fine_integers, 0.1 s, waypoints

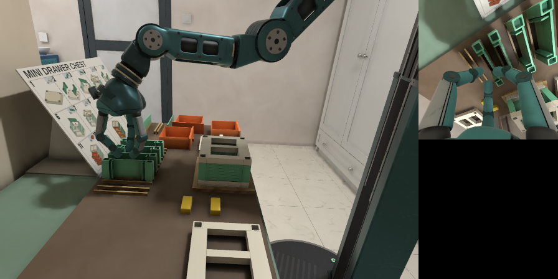R 508 365 101, 0 -1 -100, -60 -80 1, 23, tips 0 -19 153, 17 10 152, -17 10 152. Base. Camera 138 769 345, 35 -86 -38, -92 -40 5
50774,36481,10136,29700,-9992,-29,2300,0,-1947,15261,1735,1002,15224,-1723,995,15207,0,0,0

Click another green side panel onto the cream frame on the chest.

50858,36484,9333,29759,-10120,29,2358,0,-1942,15262,1747,1005,15220,-1779,1011,15225,18,-1,-3
